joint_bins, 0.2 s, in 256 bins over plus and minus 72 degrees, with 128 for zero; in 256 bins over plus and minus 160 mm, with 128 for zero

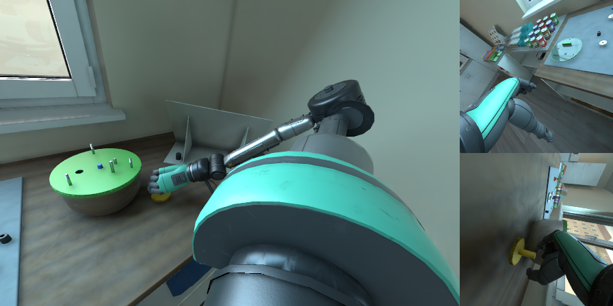R joints 44 115 -77 126 -115 -19 128, 427 -416 48, 78 -28 -57, 34 94 0, 25, tips 15 19 124, 15 75 125, 6 44 77, -10 41 65, -22 40 59. L joints 13 53 37 135 48 -116 37, 389 428 212, -1 -1 -100, -86 -51 1, 96, tips 15 12 123, 21 -106 124, 4 -106 125, -13 -107 122, -28 -104 102. Torso joints 186. Base. Head -69 28. Camera 122 -86 472, 22 -82 -53, -91 -36 19

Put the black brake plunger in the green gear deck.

127 134 133 131 123 129 138 66 128 128 128 128 128 128 128 128 126 128 127 129 128 128 128 128 128 128 128 128 128 128 255 128 128 128 128 128 128 128 128 128 128 128 128 128 128 128 128 128 128 128 128 128
